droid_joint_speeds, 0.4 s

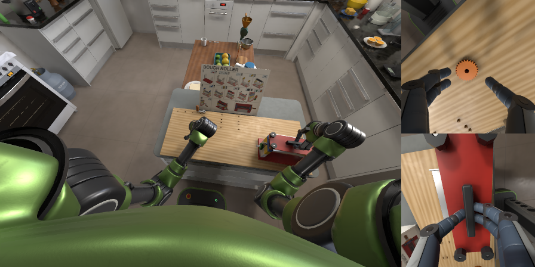R joints 37 7 129 21 -100 157, 433 -440 1078, 0 0 -100, -100 6 0, 9, tips 0 -11 144, 12 16 146, -12 15 146. L joints -32 1 115 -40 -103 -115, 444 73 968, 0 0 -100, 68 73 0, 62, tips 0 40 145, 12 -39 147, -12 -39 147. Torso joints 709. Base. Head 8 62. Camera 97 4 1696, 46 7 -88, 13 -99 0

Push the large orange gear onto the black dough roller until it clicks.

[0.00, 0.00, 0.00, 0.00, 0.00, 0.00, 1.00, 0.000, 0.000, 0.000, 0.000, 0.000, 0.000, 0.000, 0.000, 0.000, 0.00, -0.06, -0.19, 0.03, 0.19, 0.16, 0.51, 0.000, 0.000, 0.000, 0.000, 0.000, 0.000, 0.000, 0.000, 0.000, 0.000, 0.000, 0.000, 0.000, 0.00, 0.00]
